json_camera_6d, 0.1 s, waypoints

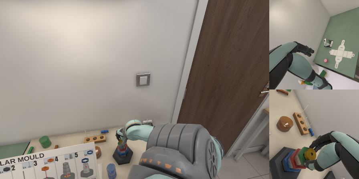R -70 288 732, 0 83 56, -63 -43 64, 29, tips 12 18 104, 20 60 105, 6 61 105. L -472 378 -228, 0 83 55, 92 22 -32, 81, tips 13 10 103, 18 -89 104, 3 -90 105. Base. Head -67 33. Camera 787, 0 -83 -55
{"right": {"position": [-0.070, 0.288, 0.732], "rotation": [-0.773, 0.355, -0.525, -0.634, -0.428, 0.644], "gripper": 0.029, "thumb": [0.012, 0.018, 0.104], "index": [0.020, 0.060, 0.105], "middle": [0.006, 0.061, 0.105]}, "left": {"position": [-0.472, 0.378, -0.228], "rotation": [0.388, -0.508, 0.769, 0.922, 0.217, -0.322], "gripper": 0.081, "thumb": [0.013, 0.010, 0.103], "index": [0.018, -0.089, 0.104], "middle": [0.003, -0.090, 0.105]}, "base": [0.000, 0.000, 0.000], "head": [-1.174, 0.585]}

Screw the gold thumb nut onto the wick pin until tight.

{"right": {"position": [-0.069, 0.289, 0.732], "rotation": [-0.316, 0.523, -0.792, -0.949, -0.169, 0.267], "gripper": 0.030, "thumb": [0.012, 0.017, 0.104], "index": [0.020, 0.061, 0.105], "middle": [0.006, 0.061, 0.105]}, "left": {"position": [-0.472, 0.378, -0.228], "rotation": [0.387, -0.509, 0.769, 0.922, 0.215, -0.322], "gripper": 0.081, "thumb": [0.013, 0.010, 0.103], "index": [0.018, -0.089, 0.104], "middle": [0.003, -0.090, 0.105]}, "base": [-0.001, 0.000, 0.000], "head": [-1.158, 0.583]}
